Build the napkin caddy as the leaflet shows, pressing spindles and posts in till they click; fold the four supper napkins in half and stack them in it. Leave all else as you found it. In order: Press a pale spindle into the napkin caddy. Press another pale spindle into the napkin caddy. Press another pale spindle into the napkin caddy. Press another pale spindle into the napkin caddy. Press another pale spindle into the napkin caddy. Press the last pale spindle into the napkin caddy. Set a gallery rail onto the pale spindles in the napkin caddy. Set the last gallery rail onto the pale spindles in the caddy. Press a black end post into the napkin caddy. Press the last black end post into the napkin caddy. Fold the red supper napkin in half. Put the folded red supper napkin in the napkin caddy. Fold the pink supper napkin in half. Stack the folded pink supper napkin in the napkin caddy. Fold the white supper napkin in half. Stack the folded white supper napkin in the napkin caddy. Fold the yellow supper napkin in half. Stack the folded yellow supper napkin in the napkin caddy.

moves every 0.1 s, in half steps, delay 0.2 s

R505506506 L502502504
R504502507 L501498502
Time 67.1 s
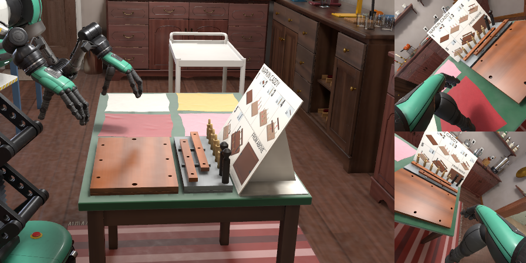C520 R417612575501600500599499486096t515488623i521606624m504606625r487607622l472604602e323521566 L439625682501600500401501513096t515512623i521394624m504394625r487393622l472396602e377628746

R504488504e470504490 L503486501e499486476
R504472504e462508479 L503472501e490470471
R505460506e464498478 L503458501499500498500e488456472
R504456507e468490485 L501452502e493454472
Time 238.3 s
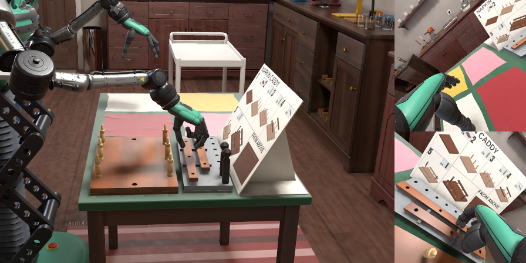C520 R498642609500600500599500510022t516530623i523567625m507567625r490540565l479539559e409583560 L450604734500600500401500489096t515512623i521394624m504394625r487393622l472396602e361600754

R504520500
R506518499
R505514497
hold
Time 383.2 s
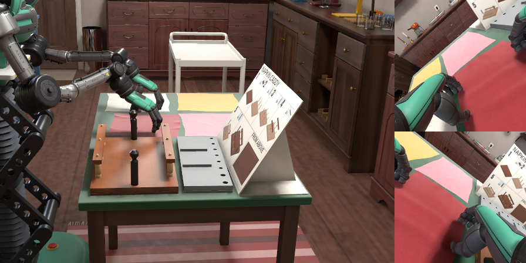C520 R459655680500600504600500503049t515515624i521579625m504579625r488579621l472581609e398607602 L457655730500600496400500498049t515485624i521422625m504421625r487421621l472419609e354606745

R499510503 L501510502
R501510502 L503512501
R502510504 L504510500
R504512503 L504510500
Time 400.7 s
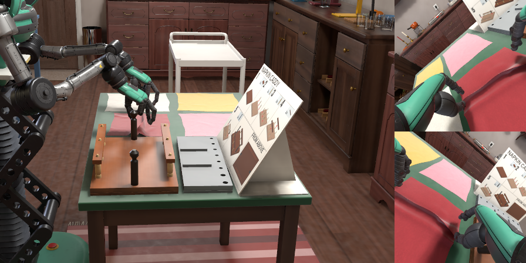C520 R452648680497600505600503503041t514537624i521592628m504594625r492526572l482527574e395608601 L451648729497600496400497498030t512463624i520431629m504405625r490462558l479465557e350605748

Ri501507498r500503497l502501496 Li501493500
Ri501507498r500503497l502501496 Li501493500
Ri500507498r499503497l501501496 Li500493500
Ri500507498r499503497l501502496 Li500493500
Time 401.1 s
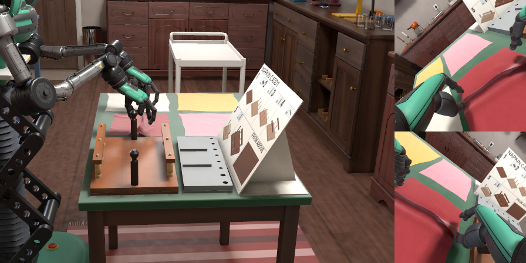C520 R452648680497600505600503503043t514537624i521596627m504594625r492530566l482528569e395608601 L451648729497600496400497498032t512463624i520427629m504405625r490462558l479463555e350605748

Ri500507498r499503497l501502496 Li500493500
Ri500507498r499503497l501502497 Li500493499
Ri500507498r499503497l500502497 Li500493499
Ri500503499r499503497l500502497 Li500493499
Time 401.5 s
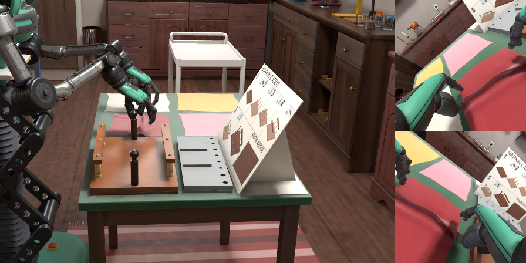C520 R452648680497600505600503503046t514537624i521602625m504594625r491534562l481530564e395608601 L451648729497600496400497498035t512463624i520419629m504405625r490462558l479463555e350605748

Ri500502499l500502497
Rl500502497 Li501493499
Rr500501500l500502497 L503506501i501493499
R496504502i500504498l500502497 L496506502i500493499
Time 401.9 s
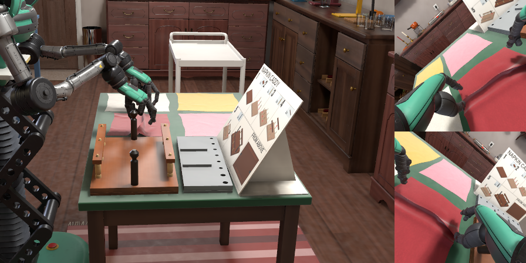C520 R452648680497600505600503503048t514537624i521606624m504594625r490537559l480533560e395608601 L451648729497600496400497498037t512463624i520417629m504405625r490462558l479463555e350605748

R487506502l500503497 L487504502i500493499
R476506501499500503500l500503497 L478504500499500503500i500493499
R467504501i501505498 L466506499i500493499
R460504500 L460506500499500503500i500493498
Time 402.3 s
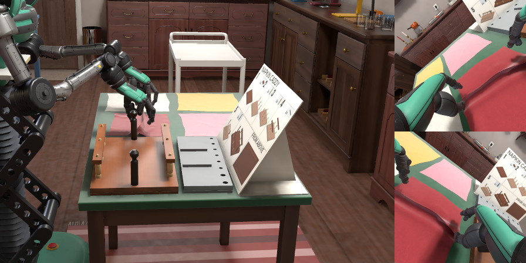C520 R450648680496600504600504503047t514537624i521604625m504594625r490538559l479536556e394609600 L449648729497600496400497498039t512463624i520412629m504405625r490462558l479463555e347604748

R455506500499500503500e469510480 L457506499i501493498
R455506500e472508480 L455506500500500504500i501493498
R455508500499500503500 L455506500
R454508503500500504500 L455508500i500493498
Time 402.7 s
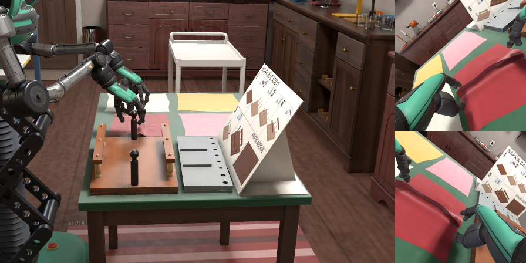C520 R441648680495600504600505503048t514537624i522605624m504594625r490538559l479537555e390610598 L439648729495600496400495498042t512463624i521406628m504405625r490462558l479463555e338602750

R456510502 L457512499499500503500i500493498
R457518499 L459518498i500493498
R460524500 L462524499i500493498
R470528499i500503499 L469530500i500493498
